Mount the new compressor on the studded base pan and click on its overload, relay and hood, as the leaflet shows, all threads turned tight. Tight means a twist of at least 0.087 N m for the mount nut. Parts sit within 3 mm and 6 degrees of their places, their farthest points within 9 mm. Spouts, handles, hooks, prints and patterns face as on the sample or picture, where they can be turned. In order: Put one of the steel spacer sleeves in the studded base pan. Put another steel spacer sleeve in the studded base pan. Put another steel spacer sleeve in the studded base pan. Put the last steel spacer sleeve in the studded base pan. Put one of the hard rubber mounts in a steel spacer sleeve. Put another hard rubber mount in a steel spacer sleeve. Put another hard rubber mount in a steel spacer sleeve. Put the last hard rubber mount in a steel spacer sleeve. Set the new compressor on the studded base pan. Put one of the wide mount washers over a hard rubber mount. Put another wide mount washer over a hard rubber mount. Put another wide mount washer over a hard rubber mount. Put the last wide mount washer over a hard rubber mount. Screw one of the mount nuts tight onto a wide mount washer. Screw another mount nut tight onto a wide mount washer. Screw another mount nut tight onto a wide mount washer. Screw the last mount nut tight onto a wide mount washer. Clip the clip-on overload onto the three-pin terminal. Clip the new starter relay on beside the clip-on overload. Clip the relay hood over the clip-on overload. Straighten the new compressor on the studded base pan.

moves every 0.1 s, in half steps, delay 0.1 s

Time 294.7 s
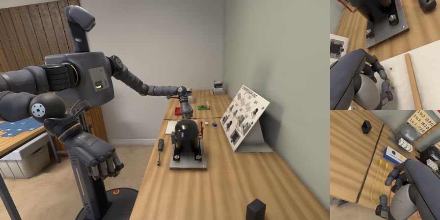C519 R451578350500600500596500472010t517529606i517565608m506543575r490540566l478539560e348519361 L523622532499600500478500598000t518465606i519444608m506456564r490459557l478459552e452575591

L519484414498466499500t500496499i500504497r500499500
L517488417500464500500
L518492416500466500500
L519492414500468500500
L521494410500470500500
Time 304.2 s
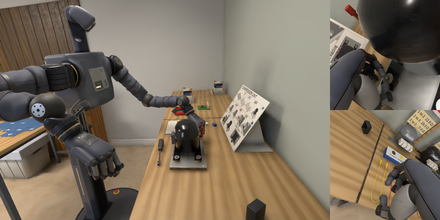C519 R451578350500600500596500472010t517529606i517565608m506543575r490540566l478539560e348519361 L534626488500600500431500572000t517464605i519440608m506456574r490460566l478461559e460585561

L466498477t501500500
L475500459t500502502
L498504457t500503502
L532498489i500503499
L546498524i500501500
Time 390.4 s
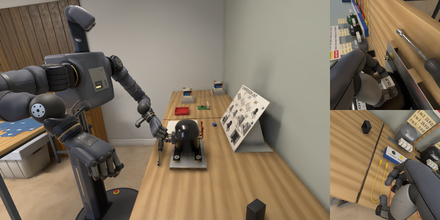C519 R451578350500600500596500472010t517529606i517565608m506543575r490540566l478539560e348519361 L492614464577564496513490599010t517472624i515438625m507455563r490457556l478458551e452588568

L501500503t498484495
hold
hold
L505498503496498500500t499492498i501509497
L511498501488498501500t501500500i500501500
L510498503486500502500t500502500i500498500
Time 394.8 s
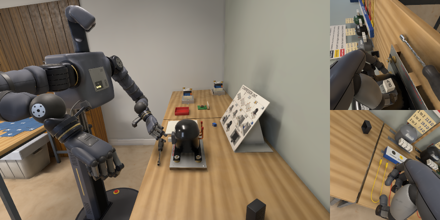C519 R451578350500600500596501472010t517529606i517565608m506543575r490540566l478539560e348519361 L485612468576564491512500599031t515486624i516424625m506456574r490458563l479462558e445589575

L507490583500490500500t500498500r500500502e486466575
L542500589500488500500t500498500r500501501l500499501e495458575
L568506581500486500500e505456564
L580510574500486500500r500501501
L584510571500488500500r500501501
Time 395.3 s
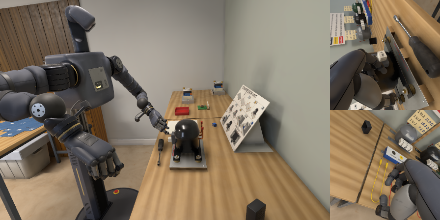C519 R451578350500600500596500472010t517529606i517565608m506543575r490540566l478539560e348519361 L495612490577564499501500600028t515483624i516424625m506456574r490459565l478461559e445579592

L584512571500490500500
L584512571500490500500r500501501
L582514570500490500500
L582514570500490500500
L584512571500490500500
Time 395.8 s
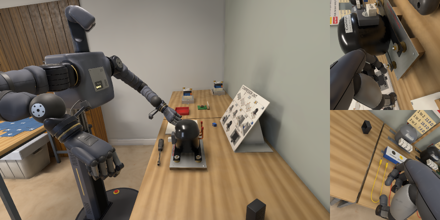C519 R451578350500600500596500472010t517529606i517565608m506543575r490540566l478539560e348519361 L517615509576564506492500600028t515483624i516423625m506456574r490460566l478461559e448568602

L584510571500490500500
L585512567500486500500
L587514564500484500500
L590516558501488498500
L592518553501494498500
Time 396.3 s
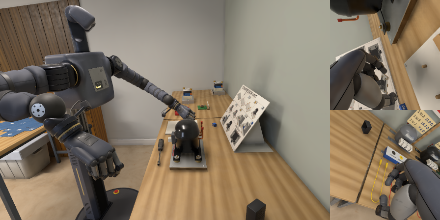C519 R451578350500600500596500472010t517529606i517565608m506543575r490540566l478539560e348519361 L540619527575564515481500598028t515483624i516423625m506456574r490460566l478461559e453563603

L594520545500496500500
L595520539500496500500
L586520530500496500500
L570516520500496500500
L549510514
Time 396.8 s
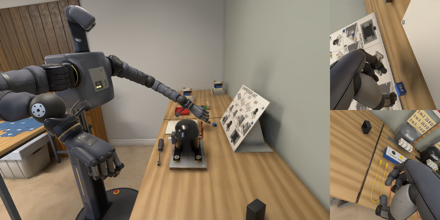C519 R451578350500600500596500472010t517529606i517565608m506543575r490540566l478539560e348519361 L563624537575564517477500597028t515483624i516423625m506456574r490460566l478461559e465558595

L531506508500498500500
L515502505
hold
hold
L504510502
L512520503500502500500
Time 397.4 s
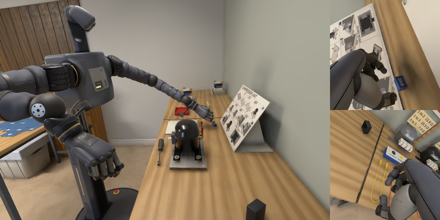C519 R451578350500600500596500472010t517529606i517565608m506543575r490540566l478539560e348519361 L568625538574564518476500597028t515483624i516423625m506456574r490460566l478461559e469557592

L516526503
L515528505500502500500
L512528503
L512522503
L506512501
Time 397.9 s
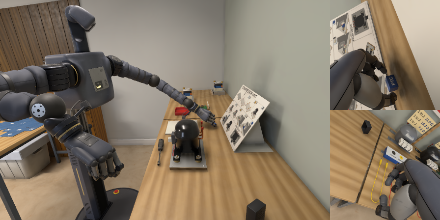C519 R451578350500600500596500472010t517529606i517565608m506543575r490540566l478539560e348519361 L571632539575564517478500598028t515483624i516423625m506456574r490460566l478461559e473557587

hold
hold
Lt500496500i500504500
Lt500495500
Li500505500
Lt500496500i500504500
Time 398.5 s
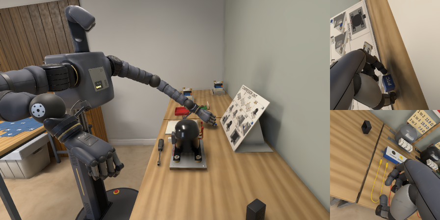C519 R451578350500600500596500472010t517529606i517565608m506543575r490540566l478539560e348519361 L572633539575564517478500598023t515480624i516427625m506456574r490460566l478461559e474557586

Lt500496500i500504500
Lt500496500i500504500
Lt500496500i500504500
Lt499496500i499504500
Lt499496500i499504500
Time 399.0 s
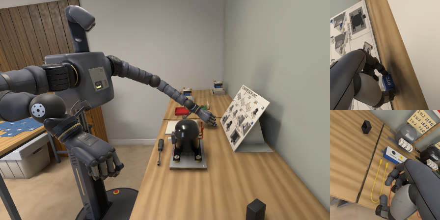C519 R451578350500600500596500472010t517529606i517565608m506543575r490540566l478539560e348519361 L572633539575564517478500598015t515474624i516432626m506456574r490460566l478461559e474557586

Lt500498499i500502499
Lt501494498i501506498m500500499r500500498l501500499
Lt502490497i502510497m500500497r500500497l501500497
Lt501489497i501511497
Lt501490498m500500497r500500497
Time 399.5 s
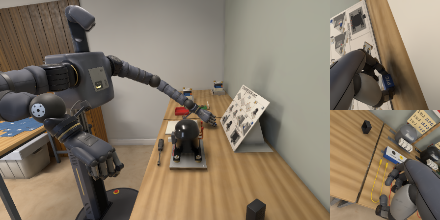C519 R451578350500600500596500472010t517529606i517565608m506543575r490540566l478539560e348519361 L572633539575564517478500597013t515473624i516433625m506456572r490460564l479461557e474557586

Lm500500497r500500497l501500498
Lm500500497l501500498
Lm500500497r500500497l500500498
Lm500500497l500500498
hold
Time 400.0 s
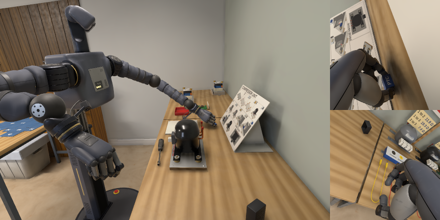C519 R451578350500600500596500472010t517529606i517565608m506543575r490540566l478539560e348519361 L572633539575564517478500598013t515473624i515434625m506456567r490460560l479461554e474557586

L500494500m500500497r500499497l500499498
L500484500
L500474500
L499468502t500490498m500499498r500499499l500499499
L500472500
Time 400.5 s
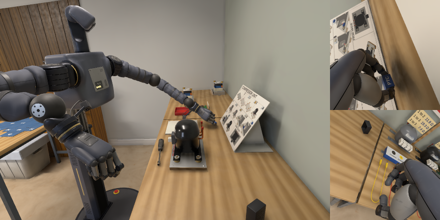C519 R451578350500600500596500472010t517529606i517565608m506543575r490540566l478539560e348519361 L572628539575564517478500598013t515473624i515434625m507456564r490459557l478459552e473554589

L500480500
L500490500r499499499l500499499
hold
hold
hold
L490496497
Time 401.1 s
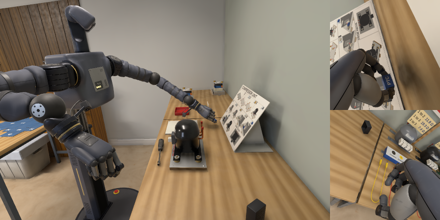C519 R451578350500600500596500472010t517529606i517565608m506543575r490540566l478539560e348519361 L572626539575564517478500597014t515473624i515434625m507455563r490458556l478458551e473552590

L478494494500502500500
L458490491
L441486485500504500500
L424482477
L415476468500504500500
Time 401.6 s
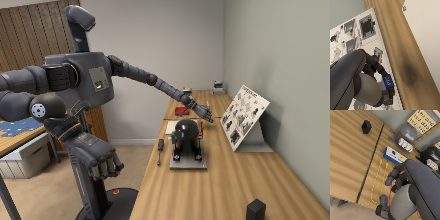C519 R451578350500600500596500472010t517529606i517565608m506543575r490540566l478539560e348519361 L562623536575565515480500598014t515473624i515434625m507455563r490458556l478458551e464557597

L408476461501504498500
L409476454501504498500
L411480449500508500500
L415482442500512500500
L417484438500512500500
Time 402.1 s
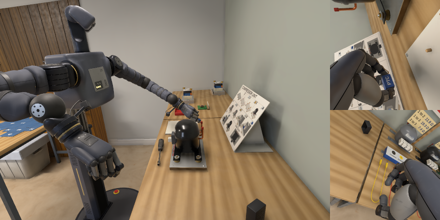C519 R451578350500600500596500472010t517529606i517565608m506543575r490540566l478539560e348519361 L538617524576564512485500599014t515473624i515434625m507455563r490458556l478458551e452562603

L418486434500512500500
L419484433500510500500
L420484431500510500500
L420484431500510500500
L419486433500510500500
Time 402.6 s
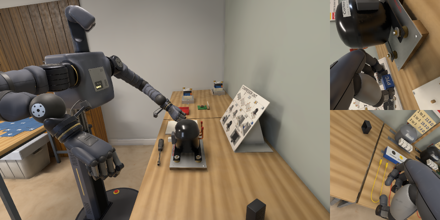C519 R451578350500600500596500472010t517529606i517565608m506543575r490540566l478539560e348519361 L517613506577564504495500600014t515473624i515434625m507455563r490458556l478458551e449569600

L419486433500508500500
L421484433500510500500
L422484432500514500500
L424486431500516500500e505532458
L432490423500514500500
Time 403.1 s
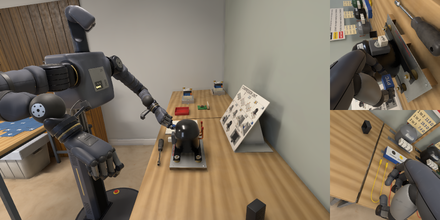C519 R451578350500600500596500472010t517529606i517565608m506543575r490540566l478539560e348519361 L496609488577563496505500600014t515473624i515434625m507455563r490458556l478458551e447579590

L445492420500510500500
L466498424500508500500
L488504432500506500500
L503506453500504500500
L507506472
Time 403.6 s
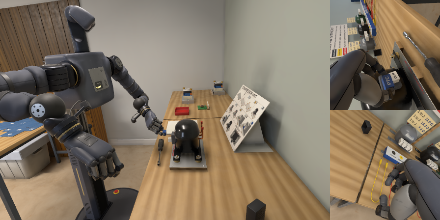C519 R451578350500600500596500472010t517529606i517565608m506543575r490540566l478539560e348519361 L486608468577563490513499599014t515473624i515434625m507455563r490458556l478458551e449588574

L506502487499502502500
hold
hold
hold
L506502501
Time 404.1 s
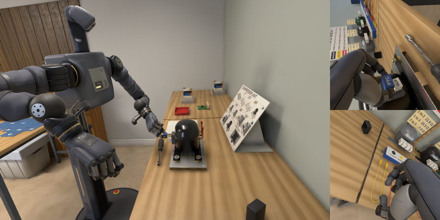C519 R451578350500600500596500472010t517529606i517565608m506543575r490540566l478539560e348519361 L487608465576564489514500599014t515473624i515434625m507455563r490458556l478458551e450588572

L515504501
L518504500
L515502501
L512502499
L510500498
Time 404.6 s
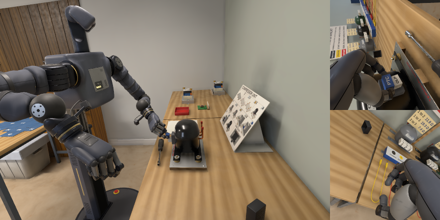C519 R451578350500600500596500472010t517529606i517565608m506543575r490540566l478539560e348519361 L491609465576564489514500599014t515473624i515434625m507455563r490458556l478458551e452587572

L505500498t499490497i502510498r500499500
hold
hold
L499500502
L495500502
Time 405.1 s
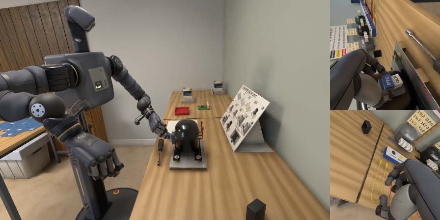C519 R451578350500600500596500472010t517529606i517565608m506543575r490540566l478539560e348519361 L491609465576564489514500599014t514473624i516434625m507455563r490457556l478458551e452587572

L490502502
L488500503
L490500502t502490498
hold
hold
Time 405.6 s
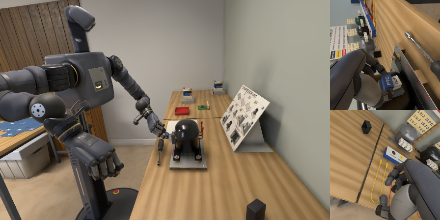C519 R451578350500600500596500472010t517529606i517565608m506543575r490540566l478539560e348519361 L489609466576564489514500599014t513473624i516434625m507455563r490457556l478458551e451588573

hold
L503498499496498505500
L503498499489496510500
L507500499489496508500
L511500501
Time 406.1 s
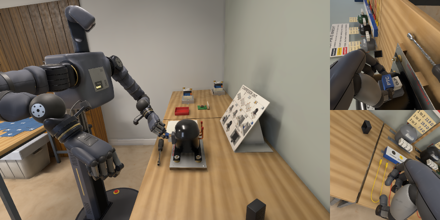C519 R451578350500600500596500472010t517529606i517565608m506543575r490540566l478539560e348519361 L490609465574567487512506599014t514473624i516434625m507455563r490457556l478458551e450588573

L512500499t503490498
L510500498
hold
hold
hold
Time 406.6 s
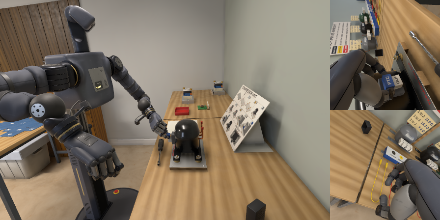C519 R451578350500600500596500472010t517529606i517565608m506543575r490540566l478539560e348519361 L491609465574567487512506599014t515473624i516434625m507455563r490457556l478458551e451587573

L506500501
L509500500
hold
hold
hold
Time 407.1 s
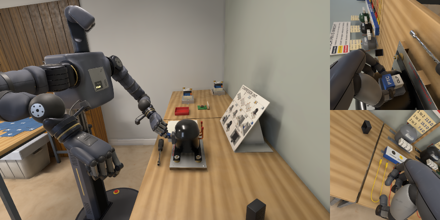C519 R451578350500600500596500472010t517529606i517565608m506543575r490540566l478539560e348519361 L492609465574567487512506599014t516473624i516434625m507455563r490457556l478458551e451587573

hold
Lt500493498i501508498
Lt500498499i500503499
Lt500501500i500499500
Lt500502500i500498500
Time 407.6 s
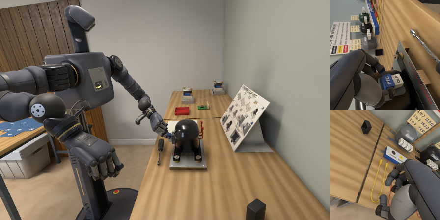C519 R451578350500600500596500472010t517529606i517565608m506543575r490540566l478539560e348519361 L492609465574567487512506599015t515474624i515433625m507455563r490457556l478458551e451587573

Lt500503500i500497500
Lt500504500i500496500
L500500500t500506500i500494500m500501505r500501502l501502502
Lm500502507r500502506l500501503
Lm500501508r500501504l501502506
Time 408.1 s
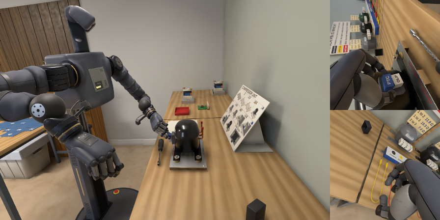C519 R451578350500600500596500472010t517529606i517565608m506543575r490540566l478539560e348519361 L492609465574567487512506599024t515480624i515426625m507456567r490458558l478459552e451587573

Lm500500506r500501503l500501503
L498500499m500500504r500500502l501502503
L490500502m500500503l501501503
L480500506r500500502l501500504
L476500517503500499500r500500502l500500502
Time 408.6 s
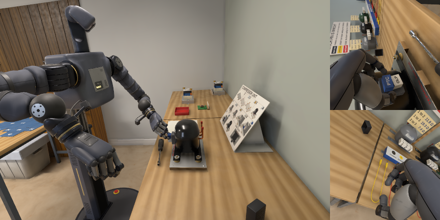C519 R451578350500600500596500472010t517529606i517565608m506543575r490540566l478539560e348519361 L491609465574566487512506599025t515481624i515425625m507457574r490459563l479461558e450588574

L477502529506502496500r500500502l500500501
L491502533507502495500r500500502
L504502529507502495500
L513500515
L520500501503500499500r500501501
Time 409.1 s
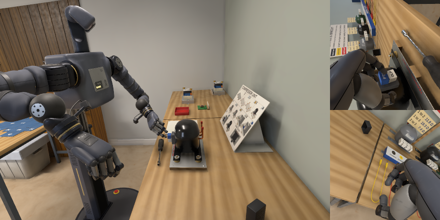C519 R451578350500600500596500472010t517529606i517565608m506543575r490540566l478539560e348519361 L489610472576564489513501599025t515481624i515425625m507457574r490459565l479461559e449585579

L522500495
L527500495i499499500
L533502496
L537502498i497496501
L538502500
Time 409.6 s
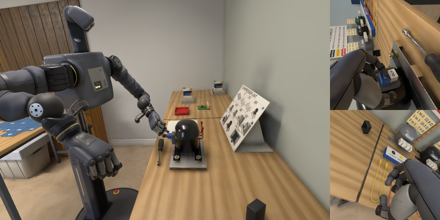C519 R450578350500600500596500472010t517529606i517565608m506543575r490540566l478539560e348519361 L490609470575565488515501599023t515481624i517430624m507457574r490460566l479461559e452584578

Li496493502
Li496492502
Li495491502
L535504501i495490501
L528504502i494490501
L518504504i494489501
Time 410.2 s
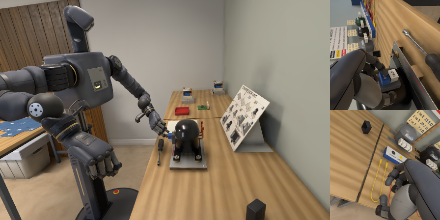C519 R450577350500600500596500472010t517529606i517565608m506543575r490540566l478539560e348519361 L490609471575566488516501599023t515481624i517429625m507457574r490460566l479461559e452584578

L501502503i494489501
L488500497i494489501
L487498476
L492498461i499499499
L509496467i502506499
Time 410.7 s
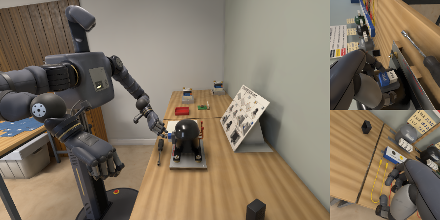C519 R451578350500600500596501472010t517529606i517565608m506543575r490540566l478539560e348519361 L488609468576565490513500599029t515481624i512417627m507457574r490460566l479461559e450588574

L522498482i502508499
L525500494
L521500499i501503500
L512500499
hold
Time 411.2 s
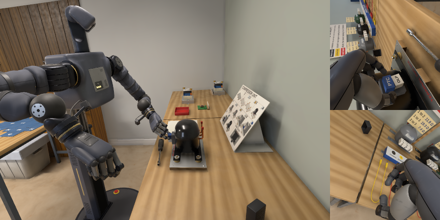C519 R451578350500600500596500472010t517529606i517565608m506543575r490540566l478539560e348519361 L493609465576565490513500599025t515481624i515425626m507457574r490460566l479461559e452587571

hold
hold
Lt500497501i500505500
Li500506500
Lt500496501i500506500
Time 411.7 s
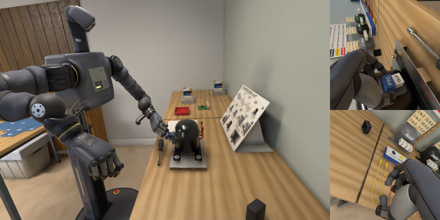C519 R451578350500600500596500472010t517529606i517565608m506543575r490540566l478539560e348519361 L493609464576564490513500599022t515479625i515428626m507457574r490460566l479461559e452587571

Lt500495500i500505500
Lt500497499i500503499
Lt500492498i501508498m500500499r500499499l500500499
Lt500497499i500503499m499500500r500499500l501500500
Lt500494499i501506499m500500499r500500499l500500499
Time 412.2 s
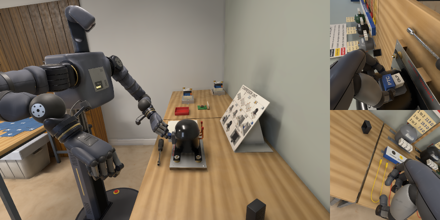C519 R451578350500600500596500472010t517529606i517565608m506543575r490540566l478539560e348519361 L493609464576564490513500599014t515474624i515434625m506457574r490460565l479461559e452587571

Lt500490498i501510498m500500497r500500497l501500498
Lt501489498i502511498
Li501511497m500500497r500500497l501499497
L495500502m500500497r500500497
L492500503t501491498i501509498m500500497l500500498
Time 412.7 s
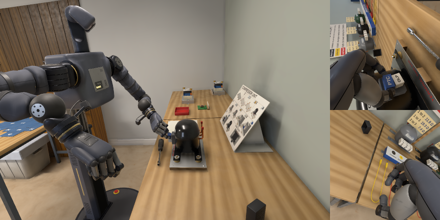C519 R451578350500600500596500472010t517529606i517565608m506543575r490540566l478539560e348519361 L492609465576564490513500599013t515474624i515435625m507457570r490460562l479460556e452587571

L493500501t501493499i501506499m500500497r500500497l500500498
Lt500495499i500505499m500500497l500500498
Lt500496499i500504499r500499498
Lt500497499i500503499m500499500r500498500l500499500
Lt500498500i500502500m500500502r500499501l500499501
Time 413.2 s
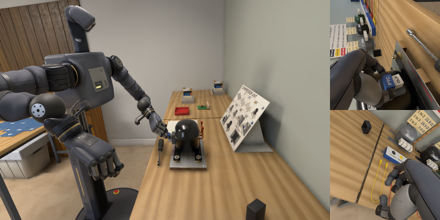C519 R451578350500600500596500472010t517529606i517565608m506543575r490540566l478539560e348519361 L492609465576564490513500599014t515475624i515434625m507456566r490459559l479460553e452588571

L504500500m500500503r500500502l500500502
L507500499t501495499i501505499
Lt501496499i501504499
Lt500495499i501505499
L502500501t500496499i500504499r500500501
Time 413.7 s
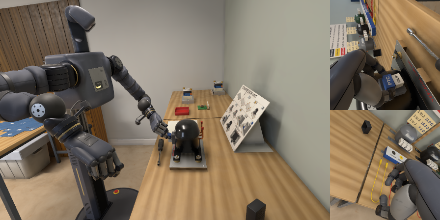C519 R451578350500600500596500472010t517529606i517565608m506543575r490540566l478539560e348519361 L492609464576564490513500599014t515474624i515434626m507456569r490459561l478460555e452587571

Lm500500501l501500501
Lt500497500m500500502r500500502
Li501503500l500500502
Lt500498500i500502500m500500501r500500501l500500501
Lt500500499i500501500m500500499r500500499l500500499
Lt500501500i500499500
